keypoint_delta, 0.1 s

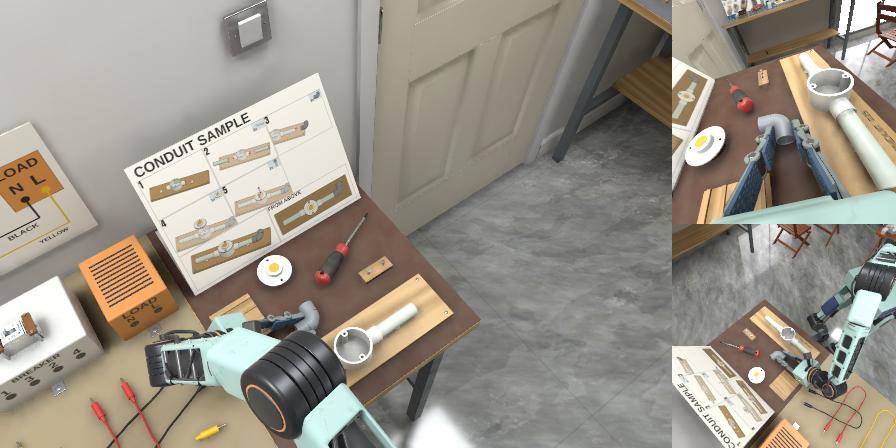R -96 1055 446, 68 59 44, 54 1 -84, 29. Camera 1082, -2 84 55, 100 2 0

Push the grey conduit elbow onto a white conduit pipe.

R500491500506500491494500509
